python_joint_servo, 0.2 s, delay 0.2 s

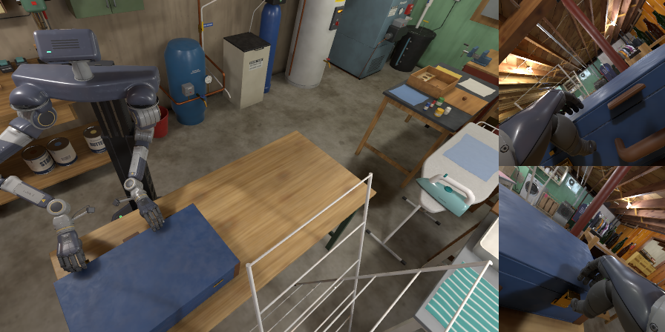R joints 35 66 -115 90 -8 -40 92, 568 -40 146, 38 16 -91, 85 32 41, 36, tips 15 20 125, 21 71 125, 4 70 126, -12 71 121, -28 73 109. L joints 29 -31 -34 96 -125 -40 115, 421 211 127, 64 38 -67, -57 -34 -75, 67, tips 15 -6 125, 20 -88 126, 4 -88 126, -12 -89 122, -27 -90 109. Torso joints 670. Base. Camera 1073 465 1235, -66 15 -73, 13 99 9
right.servo_j([0.615, 1.148, -2.002, 1.571, -0.139, -0.704, 1.611])
right.gripper.move(0.036)
right.move_thumb(0.015, 0.020, 0.125)
right.move_index(0.021, 0.071, 0.125)
right.move_middle(0.004, 0.070, 0.126)
right.move_ring(-0.012, 0.071, 0.121)
right.move_little(-0.028, 0.073, 0.109)
left.servo_j([0.499, -0.542, -0.592, 1.680, -2.173, -0.694, 2.010])
left.gripper.move(0.067)
left.move_thumb(0.015, -0.006, 0.125)
left.move_index(0.020, -0.088, 0.126)
left.move_middle(0.004, -0.088, 0.126)
left.move_ring(-0.012, -0.089, 0.122)
left.move_little(-0.027, -0.090, 0.109)
torso.move(0.670)
base.move(0.000, 0.000, 0.000)

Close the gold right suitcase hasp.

right.servo_j([0.614, 1.146, -2.002, 1.568, -0.141, -0.703, 1.612])
right.gripper.move(0.030)
right.move_thumb(0.015, 0.024, 0.124)
right.move_index(0.021, 0.070, 0.125)
right.move_middle(0.004, 0.071, 0.126)
left.servo_j([0.477, -0.553, -0.592, 1.712, -2.143, -0.701, 1.973])
left.gripper.move(0.068)
left.move_index(0.021, -0.089, 0.125)
left.move_middle(0.004, -0.089, 0.126)
left.move_little(-0.028, -0.092, 0.108)
